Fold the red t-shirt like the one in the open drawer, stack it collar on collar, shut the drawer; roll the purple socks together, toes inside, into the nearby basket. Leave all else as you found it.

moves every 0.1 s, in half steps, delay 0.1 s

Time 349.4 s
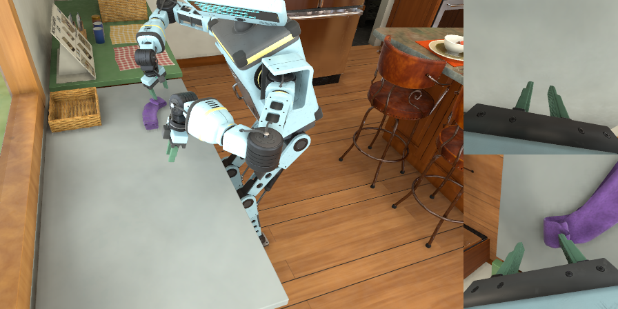C541 R429723613517596524444529423069e436644672 L459702478475596492531500405030e531652433

R496508493490500508500
R496506493490500508500
R496506493490500508500
R496508493490500508500
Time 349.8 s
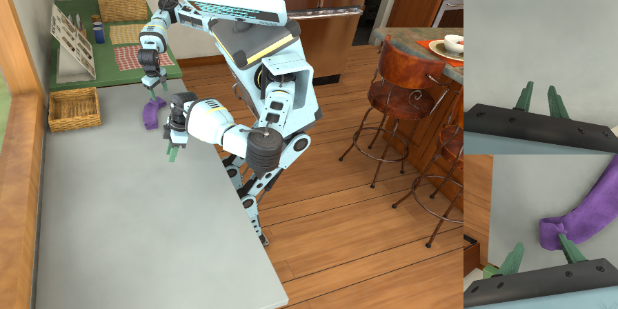C541 R428725612511598516442520421069e437645675 L459702478475596492531500405030e531652433

R496508493489500506500
R496508493489500506500
R496510495490500508500
R496510495490500508500
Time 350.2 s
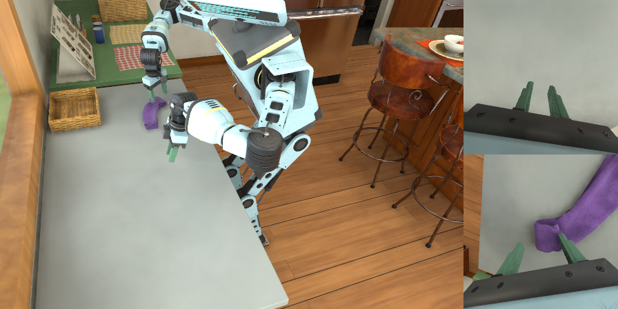C541 R426726610506599509442511419069e439646678 L459702478475596492531500405030e531652433

R497510497492500507500
R497510497492500507500
R499510496490500508500
R499510496490500508500
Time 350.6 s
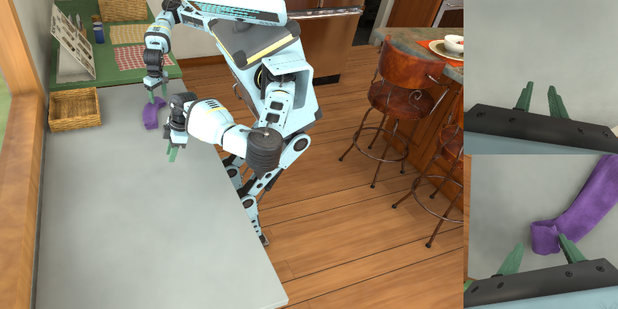C541 R426729610501600502441502419069e441648681 L459702478475596492531500405030e531652433

R499512498489500506500
R499512498491500505500
R497508499494500506500
R497508499494500506500
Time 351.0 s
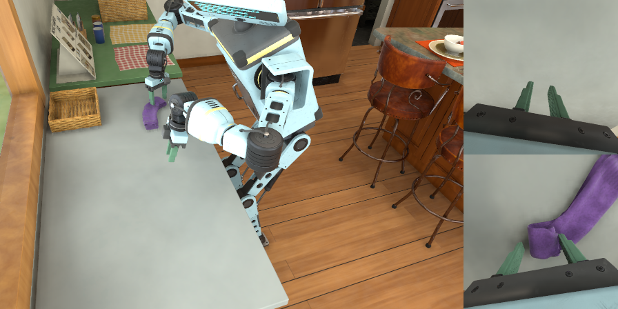C541 R426731609496600495441493419069e443649684 L459702478475596492531500405030e531652433

R500508500493500504500
R500506500494500502500
R500504500496500501500
R500504500499500503500
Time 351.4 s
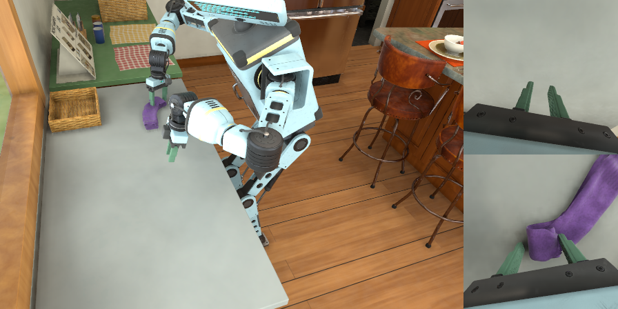C541 R425732609493599490442488420069e444651685 L459702478475596492531500405030e531652433

R500502500
hold
hold
R499500498496500501495
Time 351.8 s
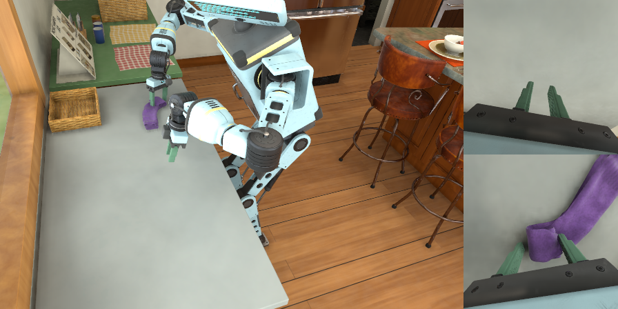C541 R425733609492599490442487420069e444651686 L459702478475596492531500405030e531652433

R496500495492500503488
R496502493495500504500
R496502493497500503492
R496498493504498499500
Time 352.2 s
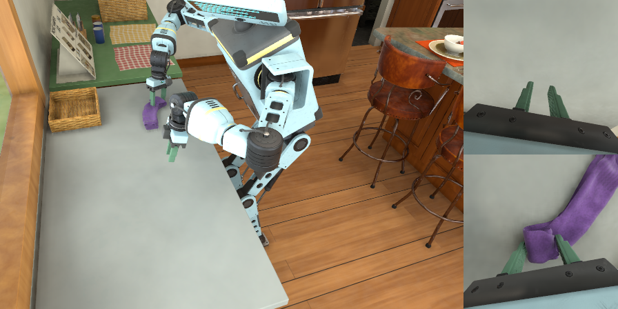C541 R424733608490599486442483420049e445651686 L459702478475596492531500405030e531652433

R496496495511500496497
R497494497514500497500e477488470
R497494499514500497500
R497494499516500497500
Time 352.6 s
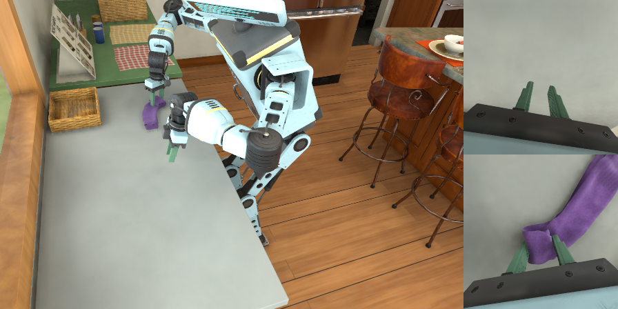C541 R424732607492600495442492419046e441649681 L459703478475597492531500405030e531652433

R499496498515500495497
R499498498513500495496
R497496499513500495500
R497496499514500497500
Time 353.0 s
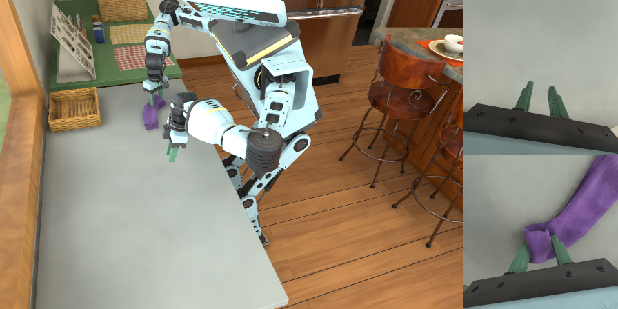C541 R423731607496600506442503419042e437648675 L459702478475596492531500405030e531652433

R499496498514500497500
R500498500515500495500
R499496498515500495500
R499496498513500495500
